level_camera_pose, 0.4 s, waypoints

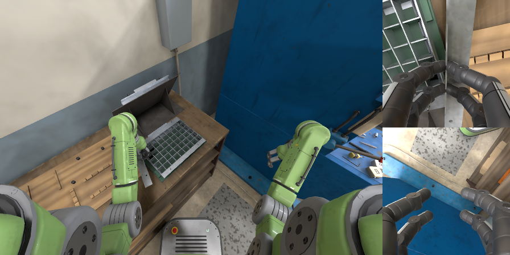R 419 670 287, 0 100 -1, -97 0 22, 40, tips 18 -28 146, 18 28 147, -18 28 147, -18 -28 147. L -247 678 331, -1 100 0, -88 -1 -47, 0, tips 18 5 145, 18 -6 146, -18 -6 146, -18 5 145. Base. Head 0 53. Camera 778, 0 80 60, 100 -1 0
R605668322500600499403500522040t500500500i500500500m500500500r500500500 L438670333499600500412499453000t500500500i500500500m500500500r500500500 B500500500 E500500

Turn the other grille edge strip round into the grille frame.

R605668322500600500403500522040 L461669335500600500400500505000t500472481i500539470m500539470r500461470
